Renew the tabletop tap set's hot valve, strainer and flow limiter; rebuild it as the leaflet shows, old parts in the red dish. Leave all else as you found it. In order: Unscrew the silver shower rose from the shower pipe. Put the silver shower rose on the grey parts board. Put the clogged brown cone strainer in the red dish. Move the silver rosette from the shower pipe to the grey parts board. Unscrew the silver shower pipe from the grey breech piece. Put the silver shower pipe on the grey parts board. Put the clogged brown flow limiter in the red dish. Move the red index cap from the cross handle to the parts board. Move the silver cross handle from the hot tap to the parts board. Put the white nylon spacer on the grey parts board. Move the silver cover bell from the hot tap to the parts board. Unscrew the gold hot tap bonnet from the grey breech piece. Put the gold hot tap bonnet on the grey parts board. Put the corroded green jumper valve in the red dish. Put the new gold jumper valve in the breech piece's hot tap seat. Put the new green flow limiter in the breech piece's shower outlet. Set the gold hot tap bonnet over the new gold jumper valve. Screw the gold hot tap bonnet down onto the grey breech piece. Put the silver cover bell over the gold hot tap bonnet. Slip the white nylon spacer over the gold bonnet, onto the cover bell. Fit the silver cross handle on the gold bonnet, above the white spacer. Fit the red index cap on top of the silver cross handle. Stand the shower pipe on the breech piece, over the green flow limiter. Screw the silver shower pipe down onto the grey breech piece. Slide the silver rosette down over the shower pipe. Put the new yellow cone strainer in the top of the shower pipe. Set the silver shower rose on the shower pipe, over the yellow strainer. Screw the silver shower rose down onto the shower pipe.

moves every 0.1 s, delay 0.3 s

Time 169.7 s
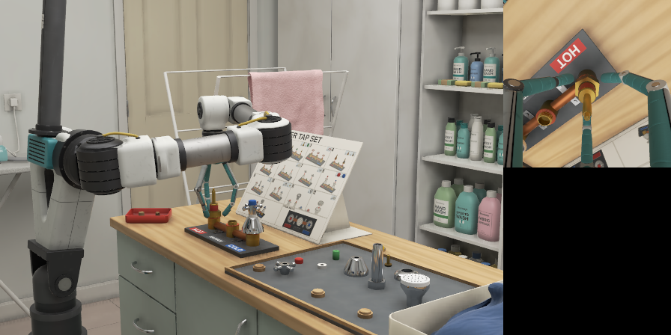C510 R474621740500600500569500572047t500471699i526515700m474514700e510557660

R499499501500581500500
R499499501500581500500
R499499500500581500500e500494498
R498499500500581500500
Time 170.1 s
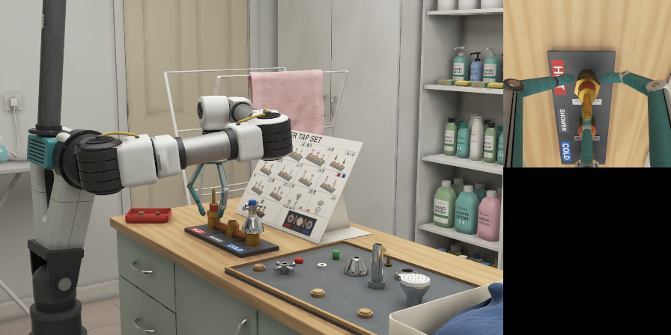C510 R474621740500600500600500494047t500471699i526515700m474514700e510555659

R498499500500581500500
R498499500500581500500
R499499500500581500500e499492499
R499499500499582500500
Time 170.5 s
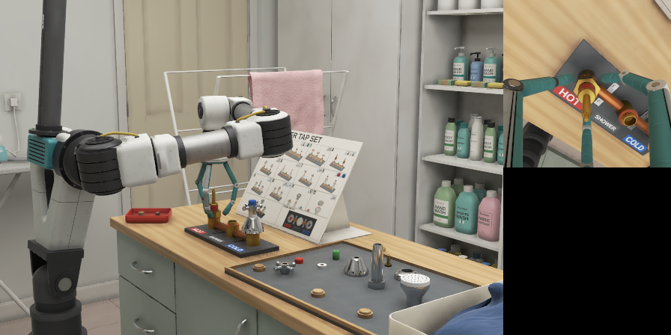C510 R474621740500600500560500420047t500471699i526515700m474514700e510553659

R499499500499582500500
R498499500500581500500
R498499500500581500500
R498499500500581500500
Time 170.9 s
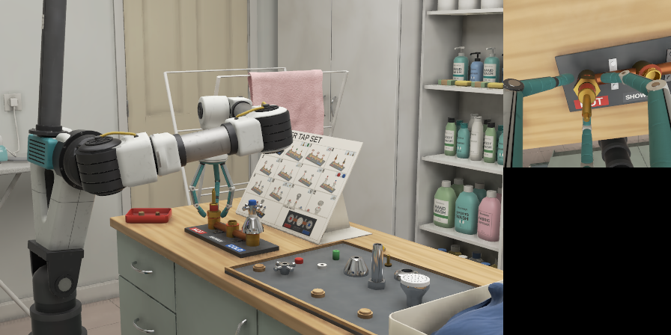C510 R474621740500600500488500401047t500471699i526515700m474514700e510551659

R499499500499581500500e498489499
R499499500499581500500
R499499501500581500500
R499499501500578500500t500502500i497499500m503499500
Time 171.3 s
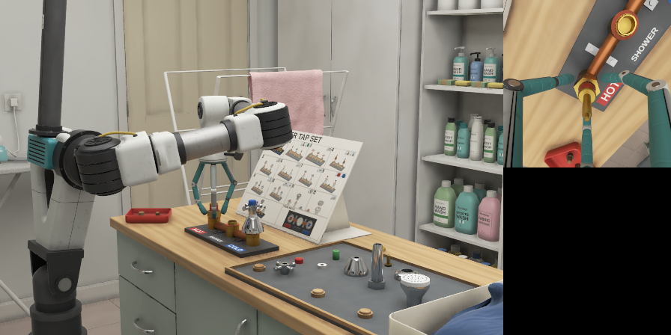C510 R474621740500600500416500445047t500471699i526515700m474514700e509549658

R498499500500564500500t500504500i496497500m505497500
R498499500500545500500t500504500i496497500
R498499500500526500500t500504500i496497500m505497500
Rt500504500i496498500m505497500
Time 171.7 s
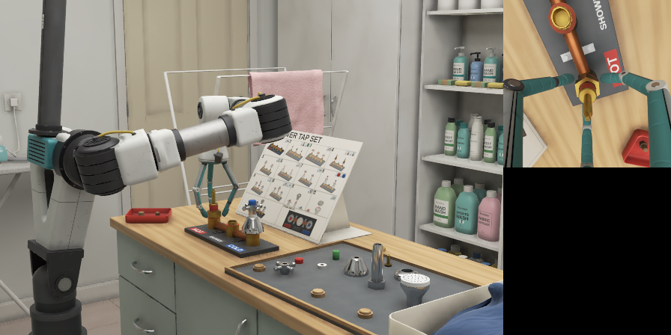C510 R474621740500600500407500538044t500472699i525514700m476514700e509545658

Rt500504500i495498500m505497500
R499499500t500499500i495498500m501500499
Rt500505499i493496498m508495497
Rt500514495i483490493m519489492
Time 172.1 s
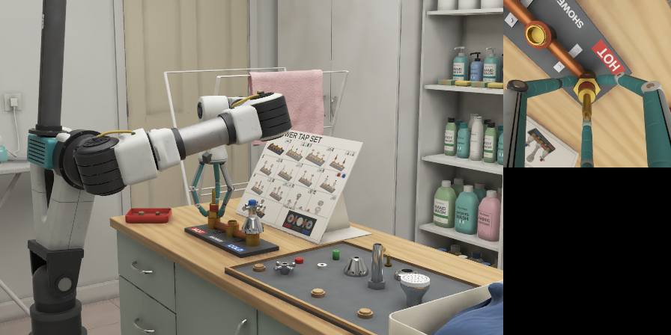C510 R474621740500600500423500564033t500477699i520511700m481511700e508543658

R499499500500497500500t500517494i479488491m523487491
R499499500500485500500t500516495
R499498500500469500500t500515496i479488492
R499498500500450499500
R499498500500435499500
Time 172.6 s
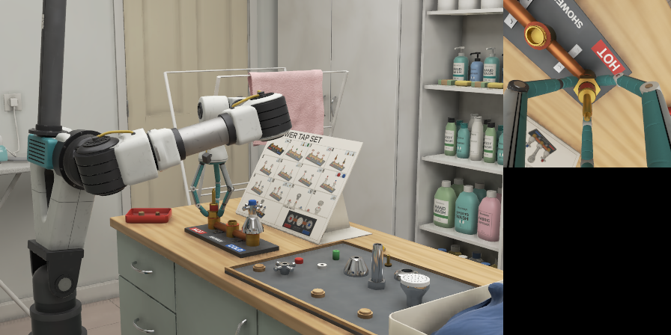C510 R474621740500600500423499564030t500479698i518510699m482511699e508544658

R499498500500426499500
R499498501500422500500e502509500
R499498501500420500500
R498498501500420500500t500515495i479486491m524487491
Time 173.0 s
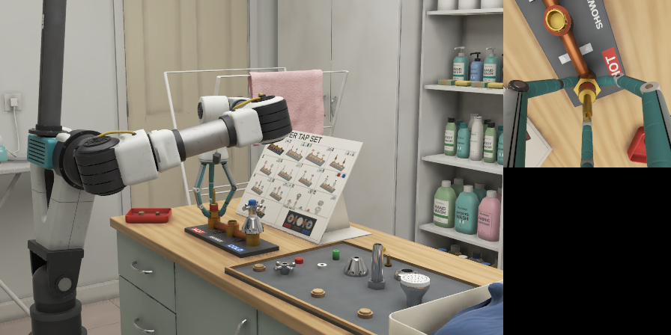C510 R474621740500600500406500535029t500479698i518511699m482511699e509546658

R498498500500419500500t500518494i476484489m527485489
R498498500500419499500t500514496i480487492m523488492
R499498500501419499500
R499498500501419500500e501507500
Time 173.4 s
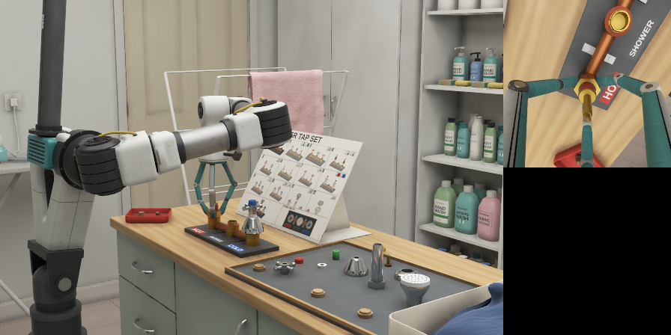C510 R474621740499600500417499445029t500479698i518511699m482511699e509548659

R499498500500420500500
R499498500500420500500t500516496i479487492m525488491
R498499500500420500500t500516495
R499499500501419500500t500514495i480488492m523489491
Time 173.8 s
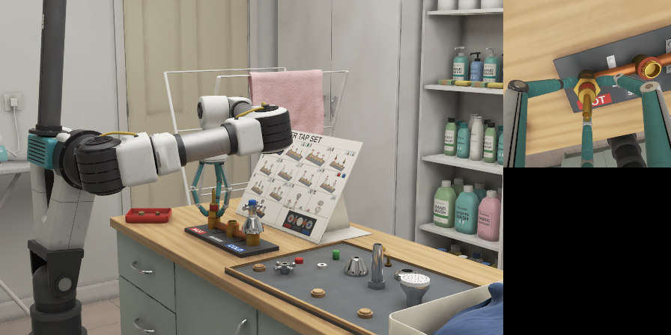C510 R474621740500600500488500401029t500479699i518511699m482511699e510551659

R499498500501419500500
R499498500500419500500t500514496e501505499
R499498501500419500500t500516496i479487492m524488491
R498498501500419500500
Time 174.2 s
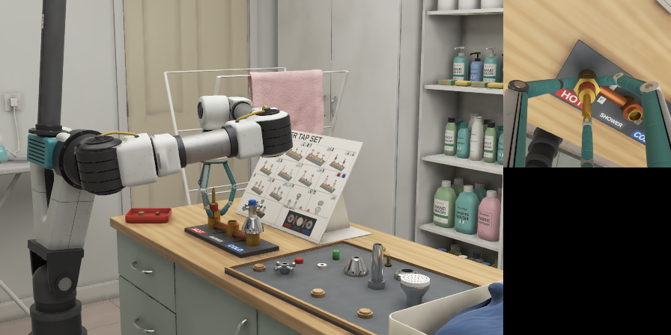C510 R474621740500600500559500419029t500479699i518511699m482511699e510554659

R498498500500419500500t500516495i478488492
R498499500501420500500
R498499500500420500500t500515496i480489493m523489492
R499498500500421500500
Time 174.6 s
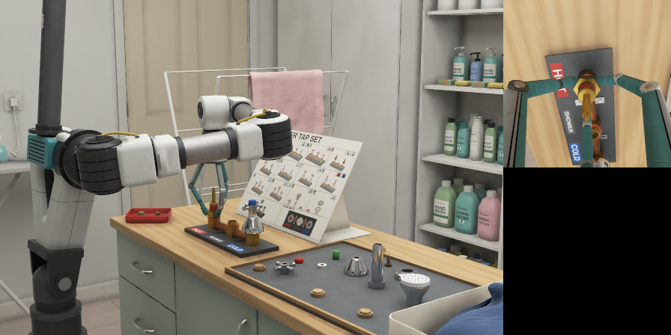C510 R474621740500600500600500504029t500478699i518510699m482511699e510555659

R499498500500428500500i480488492e500503501
R499499501500439500500t500511497i484491494m517491494
R498499500500459500500t500504499i495497498m506497498
Rt500499500i500501500m499500500
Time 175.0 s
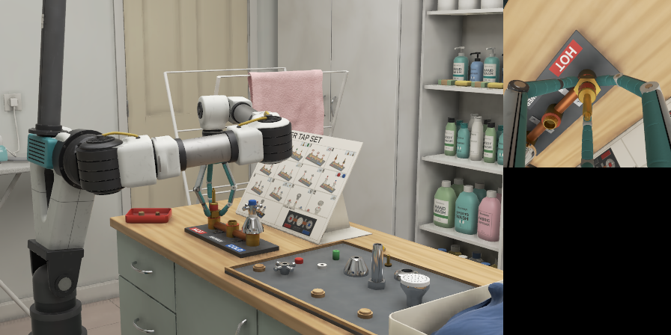C510 R474621740500600500562500578030t500479699i518511699m482511699e510557660

Rt500499500i501501500m499501500
R499499500500497500500t500498500i502501500m499501500
Rt500498500m499501500
Rt500495500i505503500m495504500
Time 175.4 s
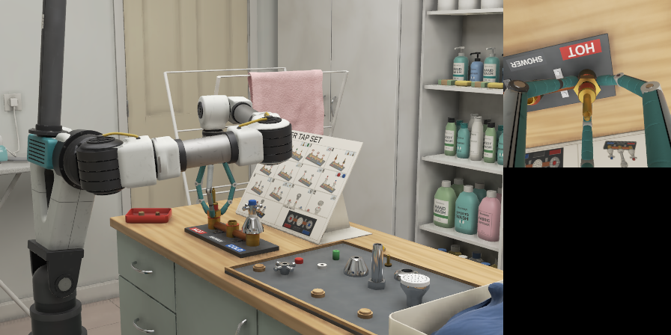C510 R474621740500600500514500599032t500478699i519511699m481511699e510558660

Rt500495500m495503500
Ri504502500m496502500
R498499500500503500500
R498499500500521500500
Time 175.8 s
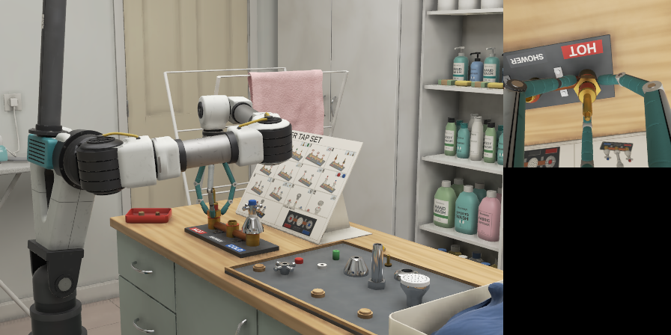C510 R474621740500600500511500599036t500475699i521513699m479512699e510558660

R498499500500543500500t500499501
R499499501500562500500
R499499501500573500500
R499499501500578500500e500494498
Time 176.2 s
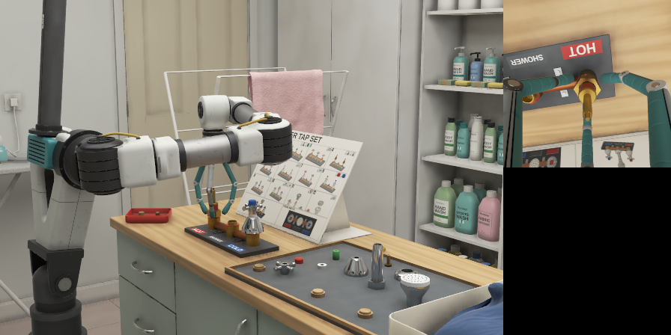C510 R474621740500600500516500599046t500471699i526515700m475515700e510558660

R498499500499580500500
R498498500499581500500
R498499500499581500500
R499499500500581499500
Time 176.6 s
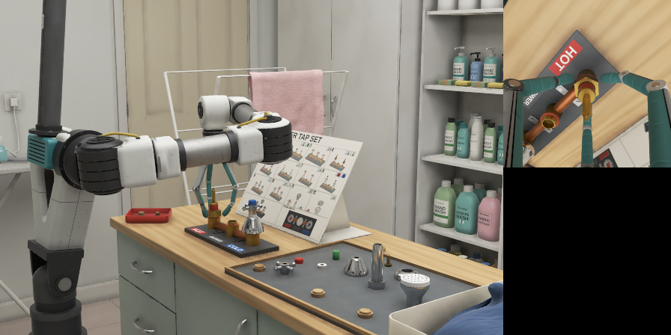C510 R474621740500600500576500565047t500470700i526515700m475515700e510557659

R499499500500581499500
R498499500500581499500e500494498
R498499500500581500500
R498499500500581500500
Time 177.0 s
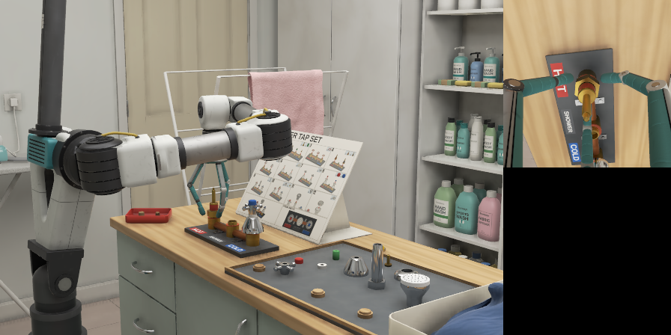C510 R474621740500600500599500483047t500470700i526515700m475515700e510555659

R499498500500581500500
R499499500500581500500e499490498
R499499500500581500500
R499499500500581500500
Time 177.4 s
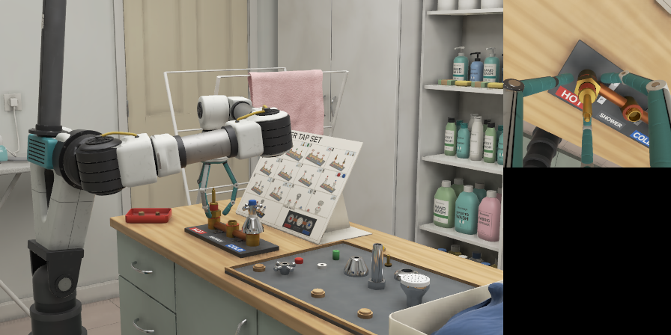C510 R474621740500600500551500414047t500470700i526515700m475515700e510553659

R498499500500581500500
R499499500500581500500
R499499501499581500500
R499499500499581500500
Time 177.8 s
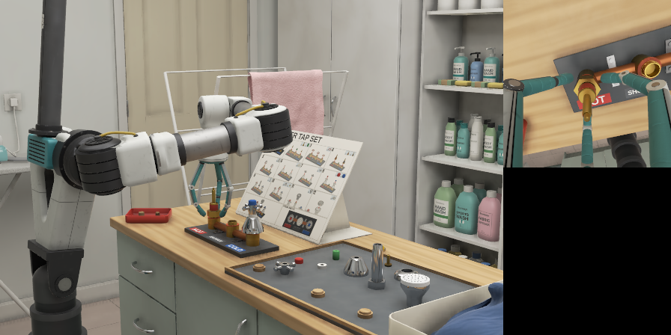C510 R474621740500600500467500406047t500470700i526515700m475515700e510550659

R498499500499581500500
R498499500500581500500
R498499501500578500500t500504500i498498500m502498500e498490499
R499499500500563500500t500506500i496497500m504497500
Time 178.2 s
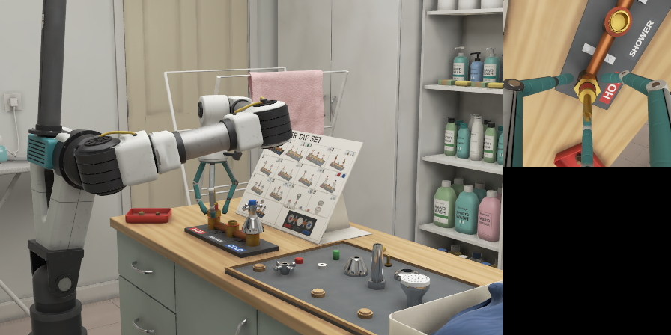C510 R474621740500600500407500464047t500470700i526515700m475515700e509548658

R499499500500545500500t500506500i496497500m504497500
R499499500500526500500t500506500i495498500m504498500
R499499500t500506500i495498500m504498500
Rt500502500i495498500m504498500
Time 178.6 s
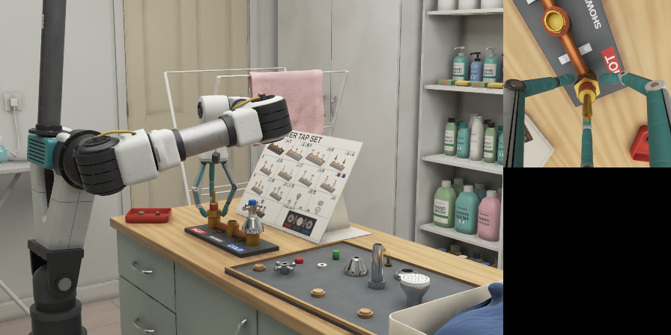C510 R474621740500600500411500545041t500474700i524513700m476513699e509544658

Rt500502499i499499500m501500500
Rt500511496i488493496m511493496
Rt500520493i478487491m522487491
R498499501500498500500t500526491i470483487m529483487
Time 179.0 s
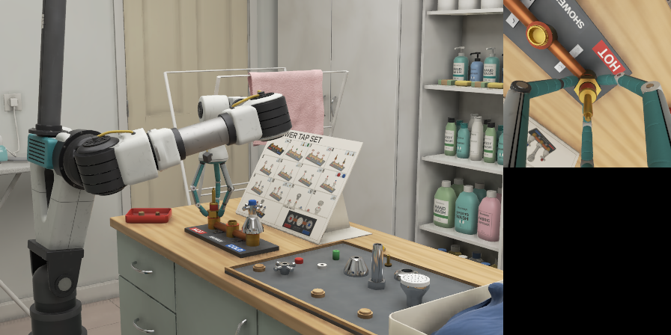C510 R474621740500600500423500564033t500478700i520512700m480512700e508543658

R498498501500485500500
R498498501500469500500
R498498501500449500500
R498498501500435500500
R498498501500426500500
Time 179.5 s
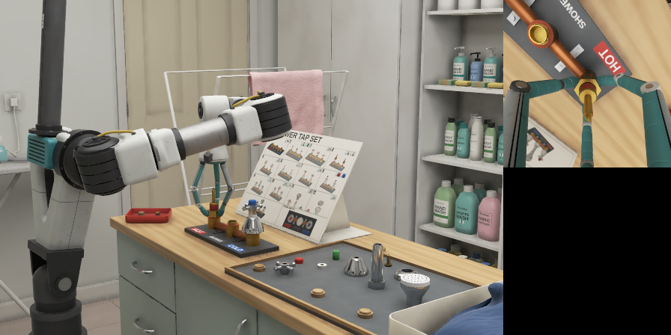C510 R474621740500600500419500558029t500480699i518511699m482510699e508544658

R498498500500422500500e502509500
R498498500501420500500
R498498500501419500500
R498498500501419500500t500521493i474484489m526485490
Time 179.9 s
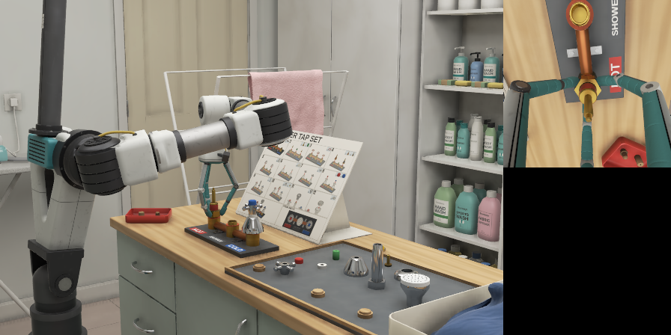C510 R474621740499600500400499495029t500480699i518511699m482511699e509547659

R498498500500419499500t500519494i477485490m523487491
R498498500500420499500t500516495i480487492m521489492
R498498500500420499500e501506500
R498498499500420500500
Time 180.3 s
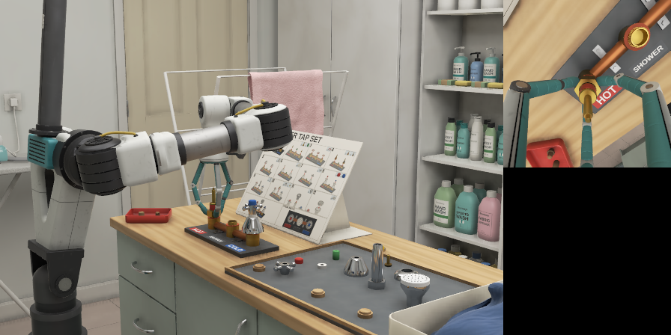C510 R474621740499600500439500421029t500480699i518511699m481510699e509549659

R499498499500419500500
R499498499500419500500
R499498500500419500500t500518495i479486492m522488492
R499498500500420500500t500521493i476484490m525487490
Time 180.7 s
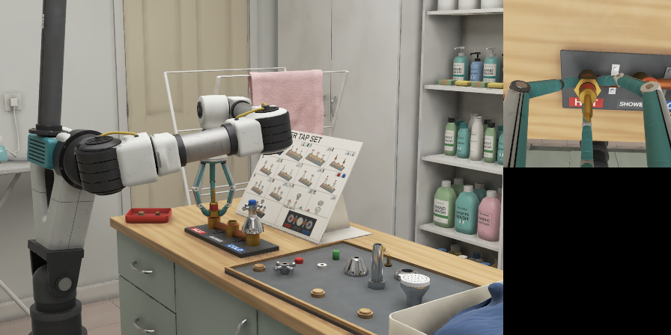C510 R474621740500600500520500402029t500480699i518511699m481510699e510552659

R499498500500420500500t500523492i473483488m528485488e501505499
R499498500500420500500t500520493i476484490m525487490
R499498500500419500500t500523492i473483488m528485488
R500498500500419500500t500524492i472482488m529484488
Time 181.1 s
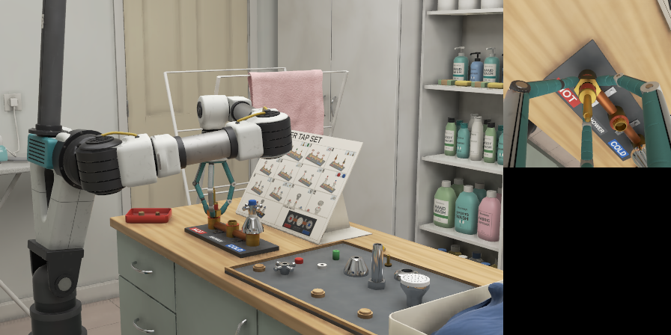C510 R474621740500600500588500452029t500480699i518511699m481510699e510554660

R500498500500419500500i472482487
R500498500500420500500
R499498501500421500500m529485488
R499498501500429500500
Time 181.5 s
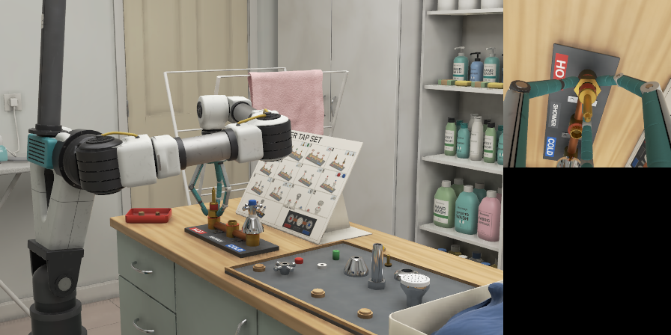C510 R474620740500600500593500536029t500480699i518511699m481510699e510556660

R499498501500440500500t500518494i478486491m522488491e501501498
R499498501500459500500t500506499i492495498m508496498
Rt500499500i501500500m499500500
Rt500499500i501501500m499501500
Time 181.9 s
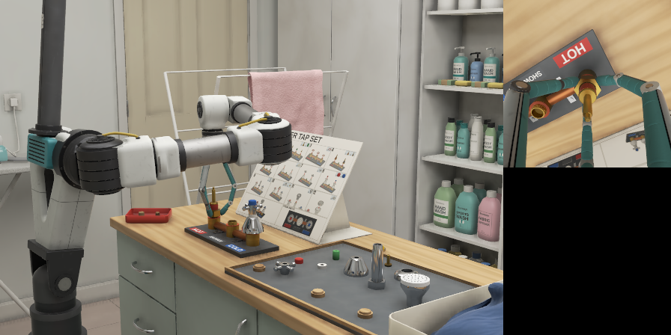C510 R474620740500600500538500593029t500480699i519511699m482511699e510558660

Rt500499500i501501500m499501500
R498499500500499500500t500499500i502501500m499501500
Rt500495500i504502500m496503500
Rt500493500i505503500m495503500
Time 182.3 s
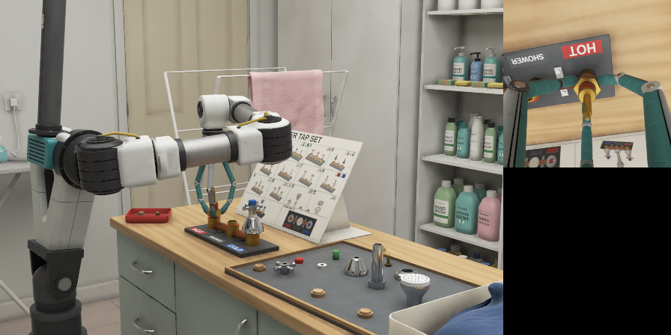C510 R474620740500600500512500599034t500477700i521512700m480511699e510557660

hold
Rt500498500m498501500
R499499500500508500500
R499499500500528500500
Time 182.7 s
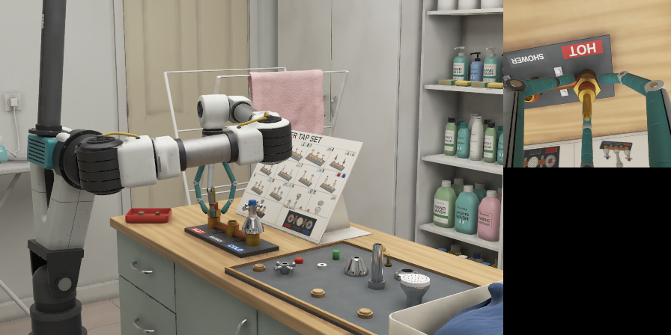C510 R474620740500600500511500599045t500471700i525514700m476514699e510557660

R499499500500549500500
R499499500500566500500
R498499501500575500500
R498499501500579500500
